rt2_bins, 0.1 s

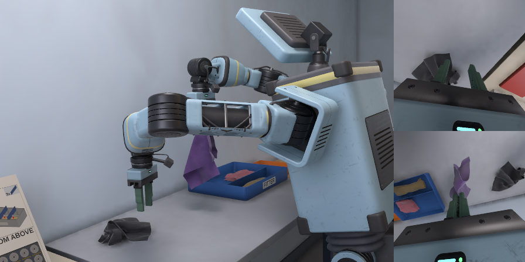R 470 42 341, 0 0 -100, 3 100 0, 3. L 452 381 134, 0 0 -100, -29 96 0, 45. Base. Camera -459 1270 534, 61 -78 -14, -79 -61 -5

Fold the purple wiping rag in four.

0 113 131 127 128 128 128 245 126 127 129 128 128 126 152 128 128 128
